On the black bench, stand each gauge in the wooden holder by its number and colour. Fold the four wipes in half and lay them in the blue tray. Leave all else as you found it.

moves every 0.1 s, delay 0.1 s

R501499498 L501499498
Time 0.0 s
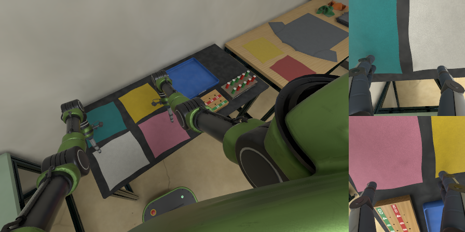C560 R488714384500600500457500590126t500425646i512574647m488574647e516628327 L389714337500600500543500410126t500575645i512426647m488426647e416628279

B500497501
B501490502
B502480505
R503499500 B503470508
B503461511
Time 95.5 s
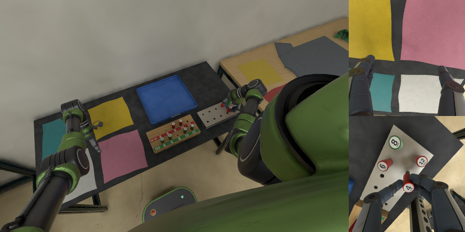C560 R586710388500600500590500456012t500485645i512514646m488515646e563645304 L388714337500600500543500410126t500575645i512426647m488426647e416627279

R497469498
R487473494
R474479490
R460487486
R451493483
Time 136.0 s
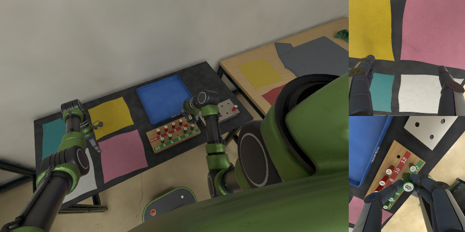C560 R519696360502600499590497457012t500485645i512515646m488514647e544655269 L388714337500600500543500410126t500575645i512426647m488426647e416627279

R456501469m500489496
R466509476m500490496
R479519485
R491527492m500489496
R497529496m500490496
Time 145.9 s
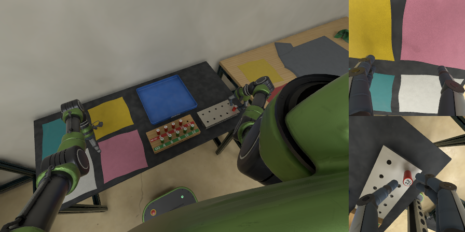C560 R597713394500600499590500457036t500473645i512526647m488526647e571638313 L388714337500600500543500410126t500575645i512426647m488426647e416627279

R499510499
R499505499
hold
hold
hold
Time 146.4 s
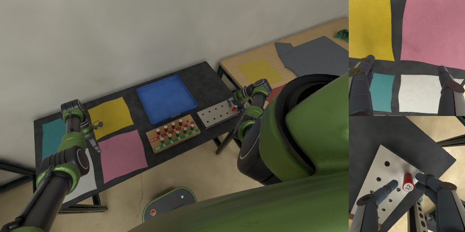C560 R597717394500600500590500457036t500473645i512526647m488526647e571637314 L388714337500600500543500410126t500575645i512426647m488426647e416627279

hold
hold
hold
R499498498
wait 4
R500499499t500504500i500496500m500495500
Rt500505500i500495500m500494500
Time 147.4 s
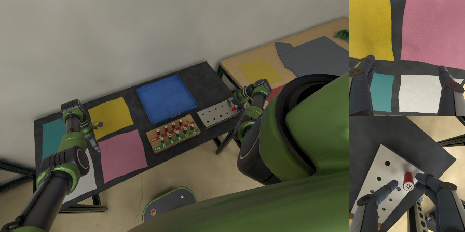C560 R597717394500600500590500457036t500473645i512526647m488526647e571638314 L388714337500600500543500410126t500575645i512426647m488426647e416627279

Rt500505500m500494500
Rt500505500i500495500m500494500
Rt500505500i500495500m500494500
Rt500505500i500495500m500494500
Rt500505500i500495500m500494500
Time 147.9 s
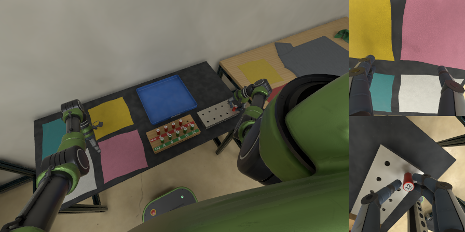C560 R597717394500600500590500457020t500481645i512519647m488517647e571637314 L388714337500600500543500410126t500575645i512426647m488426647e416627279

Rt500505500i500495500m500494500
Rt500501500i500498500m500499499
Rt500506497i500496498m500495497
R499499499t500512495i500491497m500490496
Rt500516493i500488495m500487495
hold
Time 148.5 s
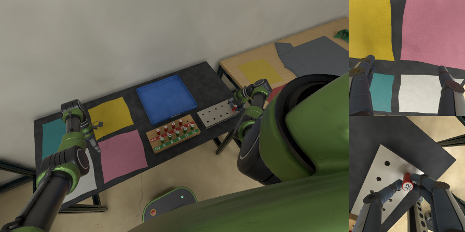C560 R597717394500600500590500457013t500484645i512516647m488513646e571637314 L388714337500600500543500410126t500575645i512426647m488426647e416627279

Ri500487495
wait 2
R499496499
R499495499
R499492499
R499490498
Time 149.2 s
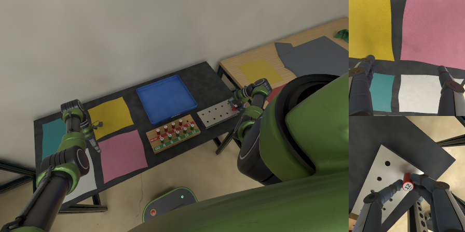C560 R597716394500600499590500457011t500485645i512515646m488513646e571638314 L388714337500600500543500410126t500575645i512426647m488426647e415627279

R500485499
R498481498
R491479497
R481479494
R467485490
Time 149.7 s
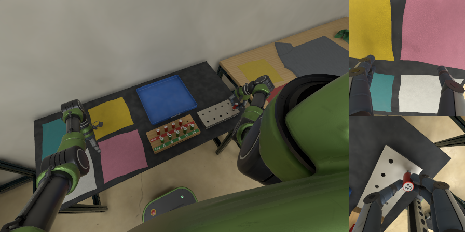C560 R596710394500600500590500457011t500485645i512515646m488513646e570639312 L388714337500600500543500410126t500575645i512426647m488426647e415627279

R456492486
R448497484501500500500
R446498484
R446499484
R446499484
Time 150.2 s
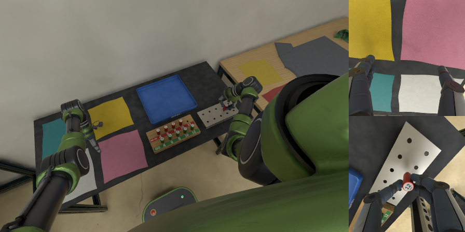C560 R577707388500600501590500457011t500485645i512515646m488513646e560647302 L388714337500600500543500410126t500575645i512426647m488426647e416627279

R446499484
R446499484
R446499484
R446499484501500501500
R446498484
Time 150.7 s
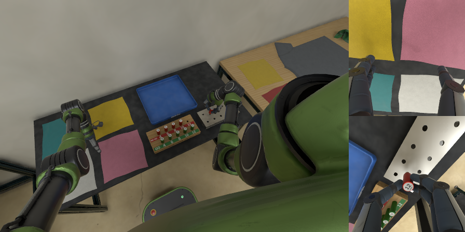C560 R553707382500600501590500457011t500485645i512515646m488513646e550651291 L388714337500600500543500410126t500575645i512426647m488426647e416627279

R446499484
R446499484501500500500
R447500484
R450501485
R455503486
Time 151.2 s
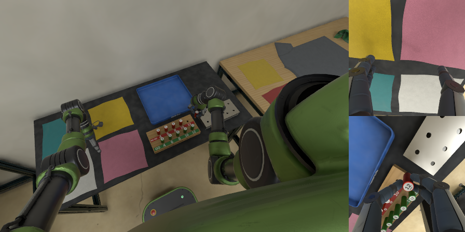C560 R530707376501600502590500457011t500485645i512515646m488513646e545654281 L388714337500600500543500410126t500575645i512426647m488426647e416627279

R469508490
R483511494
R495512498
R499510499
hold
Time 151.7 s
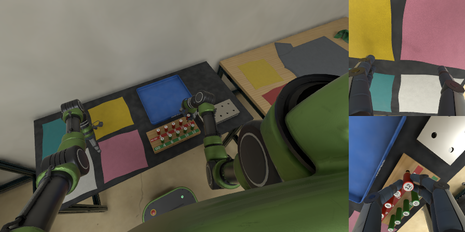C560 R520711373500600502590500457011t500485645i512515646m488513646e543654278 L388714337500600500543500410126t500575645i512426647m488426647e416627279

hold
hold
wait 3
R501500500
hold
hold
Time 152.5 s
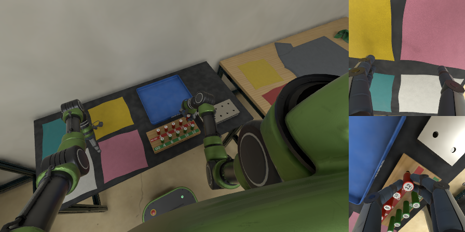C560 R520712373500600502590501457011t500485645i512515646m488513646e543654278 L388714337500600500543500410126t500575645i512426647m488426647e416627279

hold
R501499499500500499500
R501499499499500499500
R500499499499500498500
R500500499498500498500i500486494
hold
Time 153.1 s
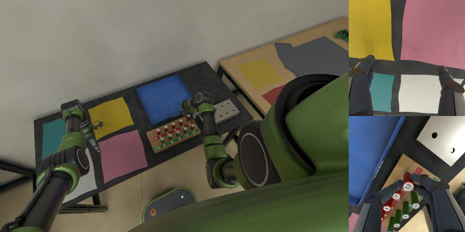C560 R520712373502600501590499457011t500485645i512515646m488513646e543654279 L388714337500600500543500410126t500575645i512426647m488426647e416627279

hold
R500499499
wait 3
R499500499
R499501499
R499502499
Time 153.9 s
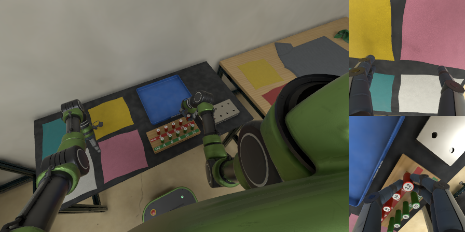C560 R520713373503600500590497457011t500485645i512515646m488513646e543654279 L388714337500600500543500410126t500575645i512426647m488426647e416627279

R500502499
R500502499
R500502499
R500502499
hold
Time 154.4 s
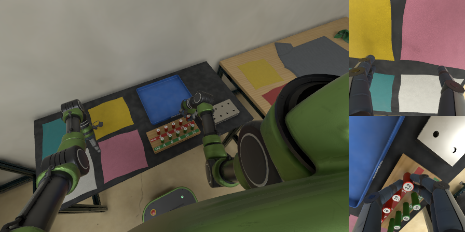C560 R520714373503600500590497457011t500485645i512515646m488513646e543654279 L388714337500600500543500410126t500575645i512426647m488426647e416627279

hold
hold
R501501499
R501503499
R501504498
R501504498500500501500
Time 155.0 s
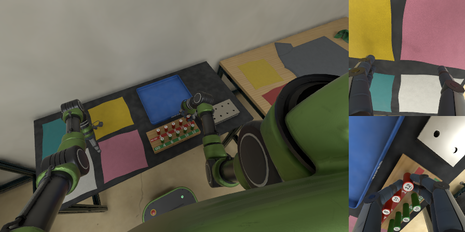C560 R520715373503600500590497457011t500485645i512515646m488513646e543654280 L388714337500600500543500410126t500575645i512426647m488426647e416627279

R501505498
R501505499
R500505499
R500504499
R500503499
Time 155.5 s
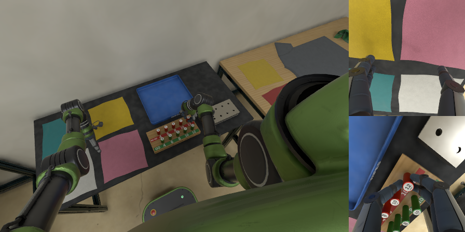C560 R520717373502600500590498457011t500485645i512515646m488512646e543654280 L388714337500600500543500410126t500575645i512426647m488426647e416627279

hold
Rt500513495
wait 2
Rt500507497i500493497m500494498
Rt500501500i500500501m500500501
Rt500499500i500501500m500502500
Rt500497500i500503500m500503500
Rt500496499i500503499m500504499
Rt500492500i500508500m500510500
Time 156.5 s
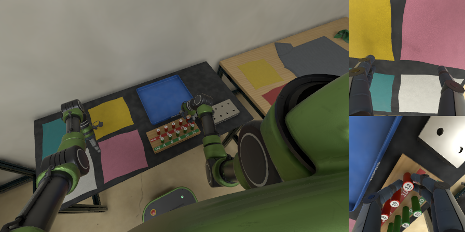C560 R520718373502600500590498457016t500483645i512517647m488515647e543654280 L388714337500600500543500410126t500575645i512426647m488426647e416627279

Rt500491501i500509500m500511500
Ri500506500m500508500
hold
hold
hold
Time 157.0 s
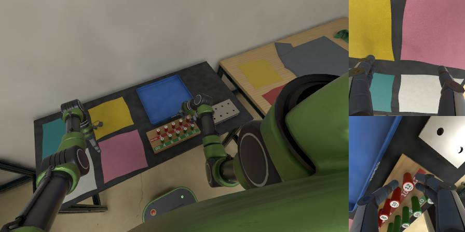C560 R520718373502600500590498457035t500473646i512526646m488526646e543654280 L388714337500600500543500410126t500575645i512426647m488426647e416627279

hold
R500494499 L499496503502497502500t500491500i500509500m500509500
R500487499 L498493509504494504500t500488500i500512500m500512500
R501479499 L496489517507489506500t500489500i500511500m500511500
R501473499 L495486523509485507500t500489500i500511500m500511500
R501471498 L495484525510482507500t500489500i500511500m500511500
R499472498 L496483524510481507500t500489500i500511500m500511500
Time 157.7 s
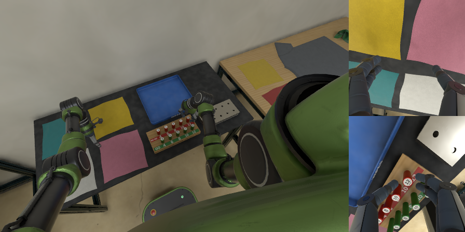C560 R520713373502600500590498457035t500473646i512526646m488526646e543654279 L387711342494600506552509415105t500562646i512440647m488440647e417628278

R491475492500498500500 L498483521510480506500t500489500i500511500m500511500
R481479484500495500500t500496500i500504500m500504500 L499483519510480505500t500489500i500511500m500511500
R469482474500492501500t500495500i500505500m500505500 L501483516509480504500t500489500i500511500m500511500
R461485467500490501500m500504500 L503484513508480502500t500489500i500511500m500511500
R454489462500488501500 L505486510507480501500t500489500i500512500m500512500
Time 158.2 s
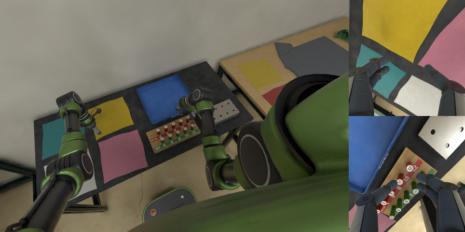C560 R515702369502600500592499461041t500470646i512529646m488529647e543654276 L386704352482597516573525436071t500544646i512457647m488457647e419631276

R452492460500487500500 L506488509506481500500t500497499i500503499m500503499
R450496460500487500500 L507490506505482499500t500487497i500511498m500511498
R450498460499487501500 L507491505505483499500t500497500i500502500m500502500
R450499460499487501500 L508492503504484498500t500486497i500511498m500511498
R451499459499487501500 L509493502503484497500t500501501i500499501m500499501
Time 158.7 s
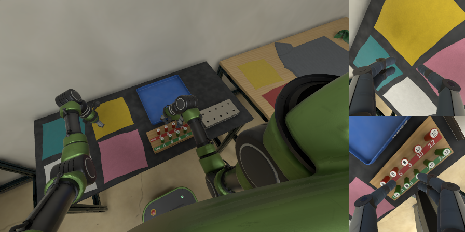C560 R495699353502600501598498478045t500468646i512531646m488530647e544655269 L388699356476595518588529462044t500530644i512470646m488470646e421634274

R451499459500487501500 L510494499502485497500i500499501m500499501
R450499459500487501500 L511495497502485496500
R450499459500487501500 L512496497502485496500
R450499459499488501500 L513497496501485495500
R450500459499488502500 L514499494500486495500t500501500
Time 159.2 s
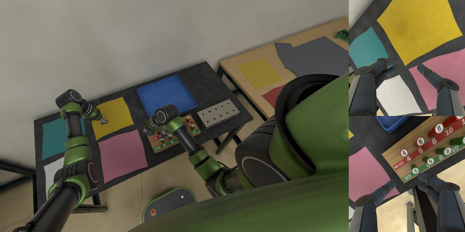C560 R473699336502600501600498498045t500468646i512531646m488530647e544655268 L392697357477596516595526484044t500531645i512470647m488470647e423636271

R450500460499487502500 L515499493500486494500
R450500460499487501500 L517501491500485493500
R450499460500487501500 L519501490499484493500
R450499460500487501500 L522502488498483492500
R451499460499487501500 L525503486497483490500
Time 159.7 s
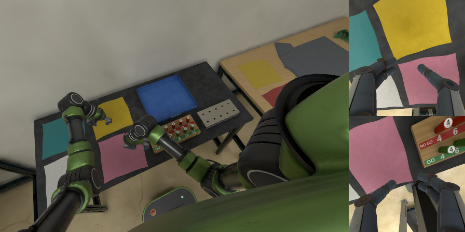C560 R451699319501600501599499516045t500468646i512531646m488530647e539654272 L399697354482598511598517506045t500532645i512470647m488470647e425640267

R454498463499488501500 L527504483496482489500
R459499466499490501500 L528505482495483489500
R469499474500492501500 L525504483495485490500
R480499482500494501500 L521503486496489492500
R490499491 L513502492498493495500
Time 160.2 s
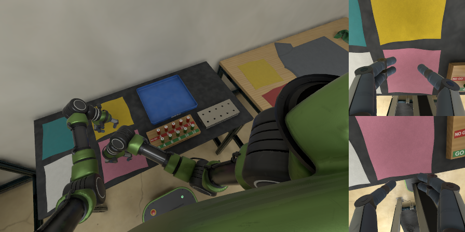C560 R433699304500600500594499533045t500468646i512531646m488530647e528653275 L410699347495600502595504530045t500532645i512470647m488470647e429644260

R497499496
hold
L501499499
hold
hold
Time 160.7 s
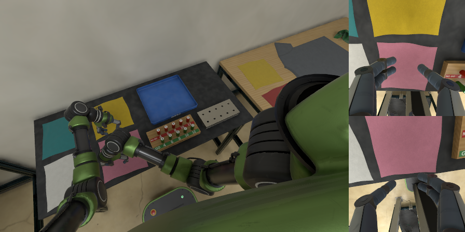C560 R430699301500600500593500536045t500468646i512531646m488530647e526653275 L413699345500600500593500536045t500532645i512470647m488470647e429645259

hold
L501499498
hold
L501499498
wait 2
R501502499 L501501499
R501508499e499508501 L501507499e499507501
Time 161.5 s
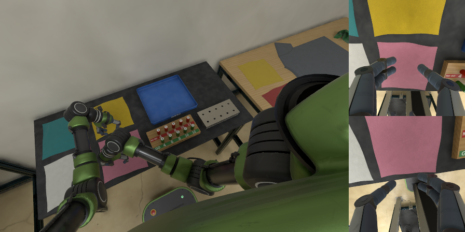C560 R430699301500600500593500535045t500468646i512531646m488530647e526653275 L413699345500600500593500535045t500532645i512470647m488470647e429645258

R501517499e499517501 L501516499e499516502
R501525499e499525501 L501525499e499524502
R501531500e499527501 L501531500e499526502
R500530500e499527501 L501530500e499526501
R501529500e499526501 L501529499e499526501
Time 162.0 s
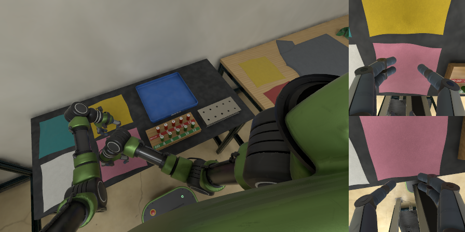C560 R430700301500600500593500535045t500468646i512531646m488530647e526651275 L413701345500600500594500535045t500532645i512470647m488470647e429644258

R501525499e499526501 L501525499e499526501
R501523499e499526501 L501523499e499526501
R501517499e498525501 L501517499e499525502
hold
hold
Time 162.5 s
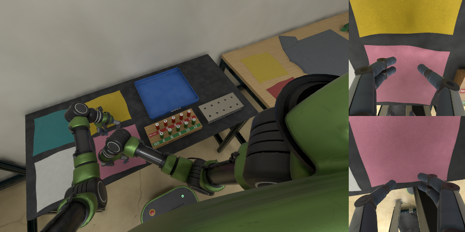C560 R430699301500600500593500536045t500468646i512531646m488530647e526652275 L413700345500600500593500536045t500532645i512470647m488470647e429644258

R501500499
hold
hold
hold
R501507499500500499500 L501507500
R501514499 L501514501499500501500
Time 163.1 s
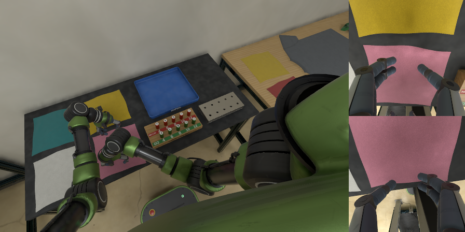C560 R430699301500600500593500536045t500468646i512531646m488530647e526653275 L413699345500600500593500535045t500532645i512470647m488470647e429645258

R501520499500500498500 L501520500
R501521499 L501520501499499502500
R501520498501500498500 L501519500
R501518498 L501517500500500502500
R501514498 L501513500
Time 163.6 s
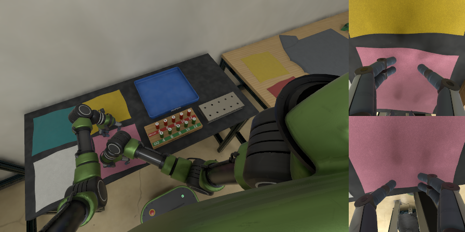C560 R430707301502600500593498535045t500468646i512531646m488530647e526652275 L413707345498600499593502536045t500532645i512470647m488470647e430645259

R501509499 L501509500
R502506499 L501506500
R501505499 L501505499
hold
hold
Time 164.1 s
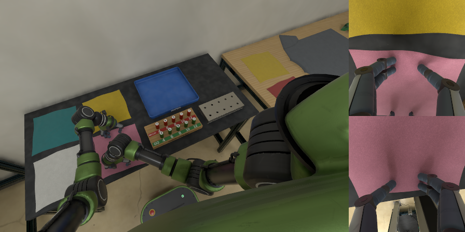C560 R430711301503600501593497535045t500469645i512531646m488530647e526652275 L413711346497600499593503535044t500531645i512470647m488470647e429644260

hold
Rt500502500i500499500m500499500 Lt500499500i500502499m500502499
Rt500507499i500495499m500494499 Lt500494499i500506499m500506499
Rt500514497i500490498m500489498 Lt500488498i500511498m500511498
Rt500517495i500487497m500487497 Lt500484496i500512497m500512497
Rt500521493i500484496m500485496 Lt500502501i500499501m500499501
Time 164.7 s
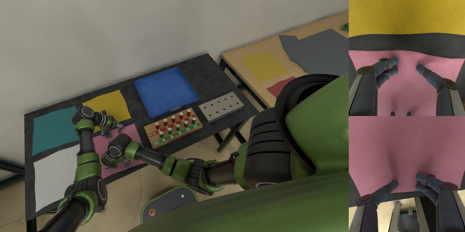C560 R430711301502600501594498535030t500477644i512524645m488523645e525652275 L413711346498600499593502536032t500526644i512477645m488477645e429644260

R502500500500500499500t500512497i500489498m500490498 Lt500505503
Rt500503501i500496501m500495500 Lt500509503
Rt500484506i500511504m500511504 Lt500507502i500495501m500495501
Rt500482506i500513504m500513504 Lt500508502m500497500
Rt500488503i500510502m500509502 Lt500501501i500501500m500502500
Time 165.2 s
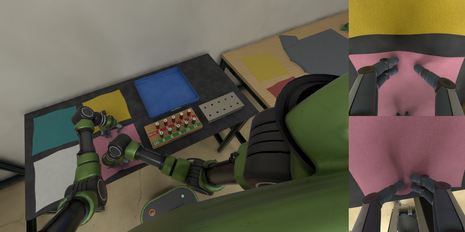C560 R430711301503600501593497535016t500484643i512517645m488517645e526652275 L413711346497600499593503536032t500524644i512475646m488474647e430644260

Rt500491502i500506501m500506501 Lt500496500i500506499m500506499
Rt500492502m500504501 Lt500491498i500509498m500510498
Rt500492503 Lt500490497i500510498m500509498
Rt500499501i500499500m500499500 Lt500487495i500510497m500510497
Rt500507498i500492498m500493498 Lt500507503i500497502m500497502
